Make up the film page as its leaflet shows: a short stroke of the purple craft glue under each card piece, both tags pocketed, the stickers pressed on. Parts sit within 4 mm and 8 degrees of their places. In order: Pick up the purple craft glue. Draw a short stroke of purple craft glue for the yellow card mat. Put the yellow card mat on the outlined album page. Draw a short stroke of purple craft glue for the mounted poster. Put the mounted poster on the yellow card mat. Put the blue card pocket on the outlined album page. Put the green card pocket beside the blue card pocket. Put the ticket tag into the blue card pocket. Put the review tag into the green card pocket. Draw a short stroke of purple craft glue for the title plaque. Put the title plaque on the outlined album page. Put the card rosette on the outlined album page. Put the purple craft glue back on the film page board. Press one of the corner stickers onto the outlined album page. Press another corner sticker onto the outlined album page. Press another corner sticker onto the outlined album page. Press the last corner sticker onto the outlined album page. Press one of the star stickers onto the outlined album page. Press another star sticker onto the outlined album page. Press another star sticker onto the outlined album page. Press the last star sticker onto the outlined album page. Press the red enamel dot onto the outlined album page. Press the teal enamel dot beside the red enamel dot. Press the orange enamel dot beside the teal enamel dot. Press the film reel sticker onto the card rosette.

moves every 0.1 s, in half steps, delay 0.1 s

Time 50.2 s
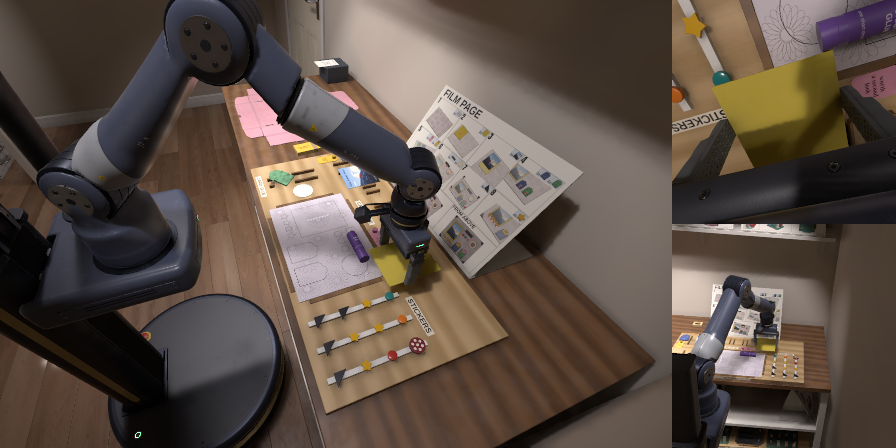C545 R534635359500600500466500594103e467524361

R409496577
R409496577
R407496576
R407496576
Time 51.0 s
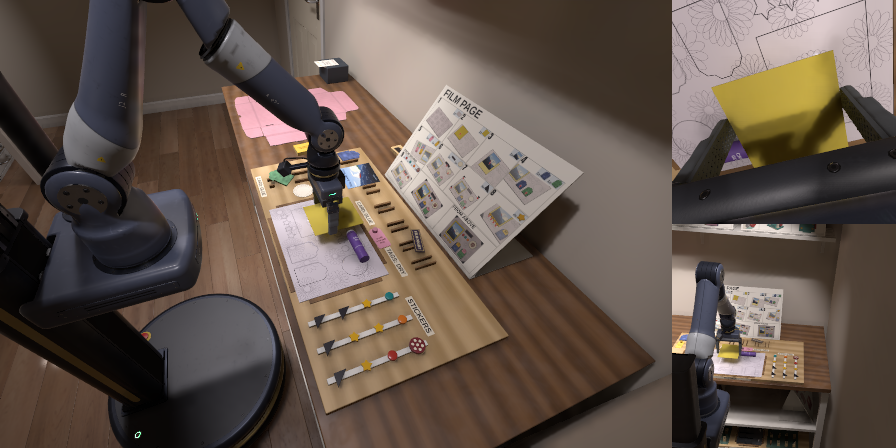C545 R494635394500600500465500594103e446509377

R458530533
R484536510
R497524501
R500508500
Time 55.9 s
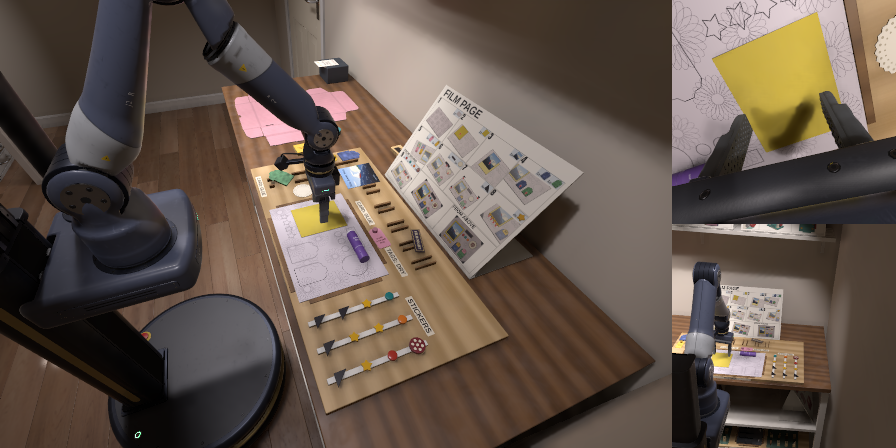C545 R498635396496600507484493598058e449510377

R544490452525582523500
R544494452525582527500
R542494453522582533500
R544496452521580536500
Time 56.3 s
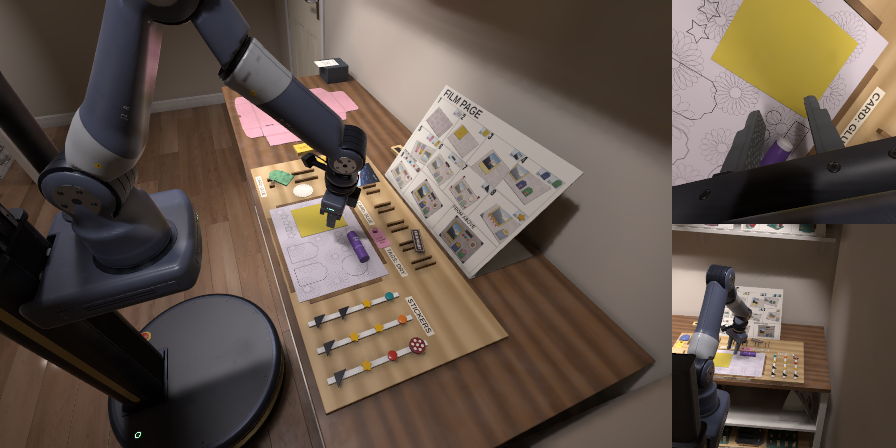C545 R507633386488595530547479586040e458515365

R544496454518578542500
R541496455516574545500
R537496460514562542500
R530498470509548533500
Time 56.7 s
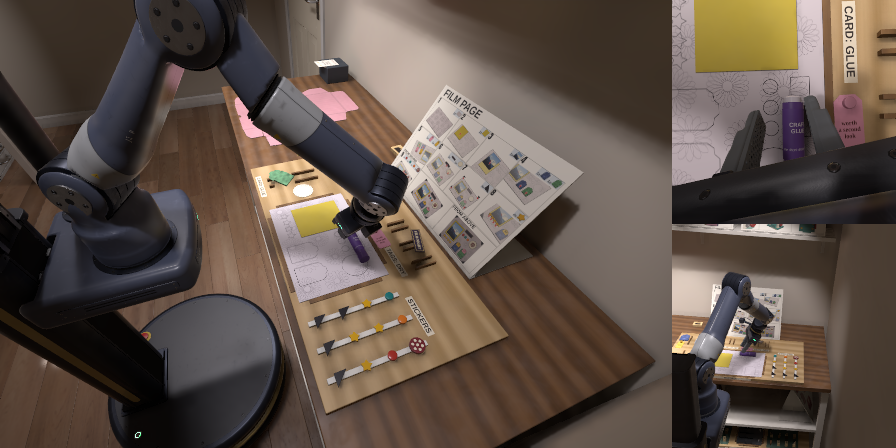C545 R517632376481584550589493546040e467525354

R514498484505526518500
R503498495502508505500
hold
hold
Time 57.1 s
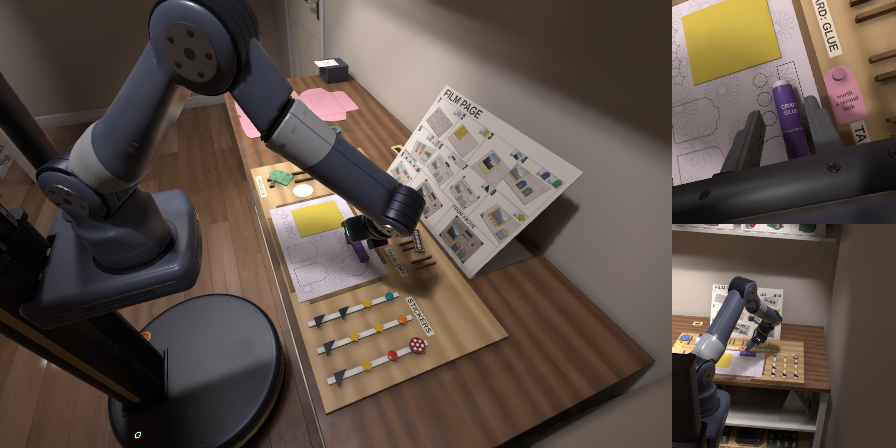C545 R519632374480582554594500535040e469527352

hold
hold
R497498501
hold
R497500501
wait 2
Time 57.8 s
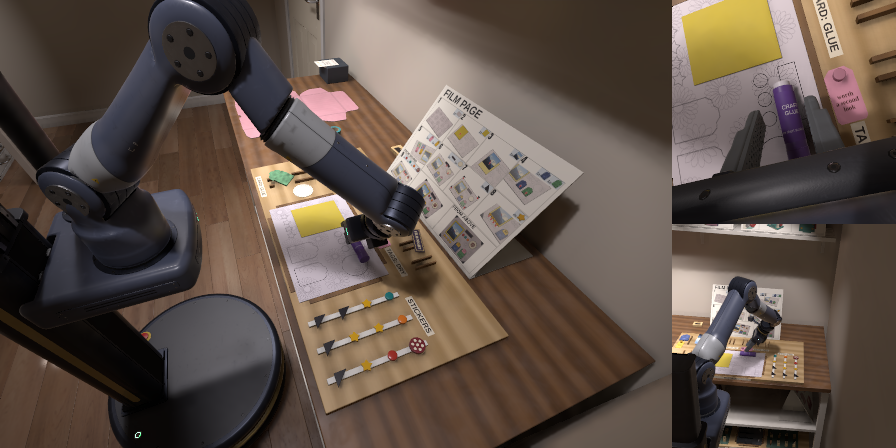C545 R519632374480582554594500535040e469527352

hold
R498514499
R499528497
R501534498
R500532500
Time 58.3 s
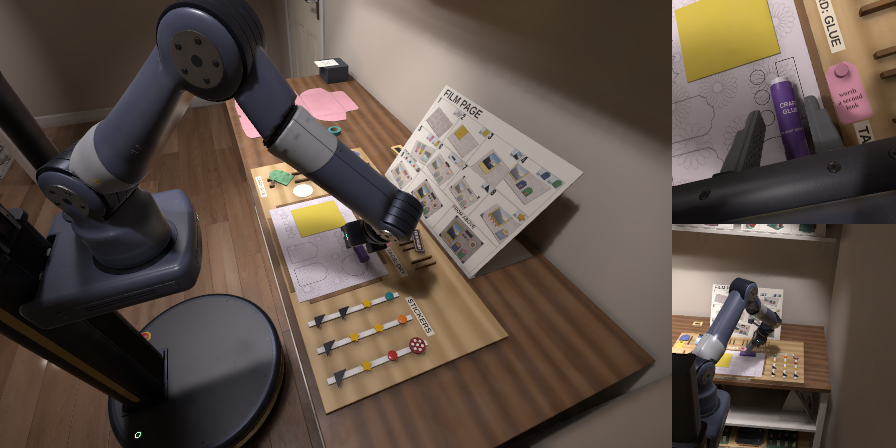C545 R519637374480582554594500535040e471530351

R498526499
R498520499
R498512499500500500500
hold
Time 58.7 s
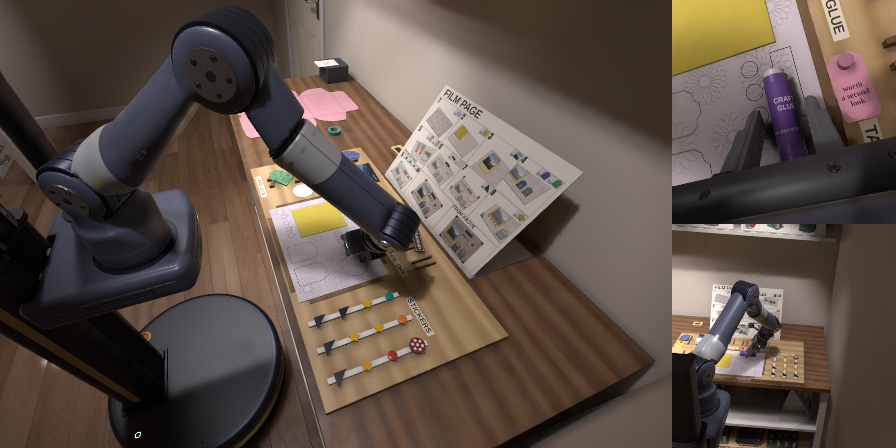C545 R519642374480581554594500535040e473533351

hold
hold
R498498499500500500460
hold
hold
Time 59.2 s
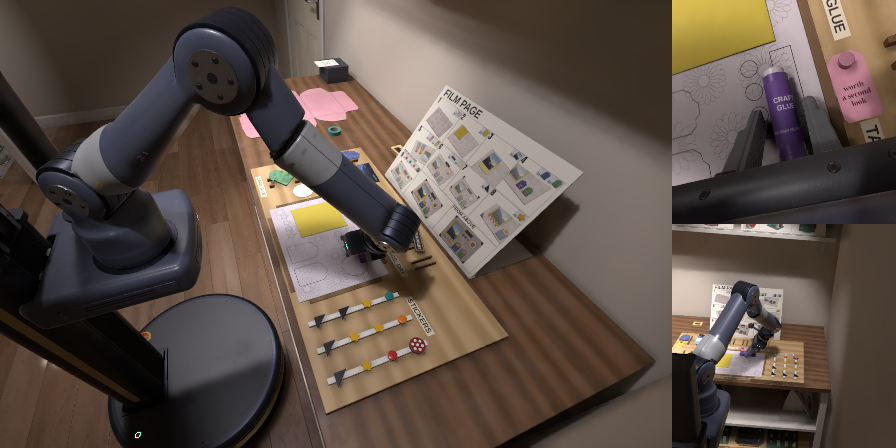C545 R519642374479581554594500535028e473533351

hold
hold
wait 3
R498474499498500499500
R495452497493500497500
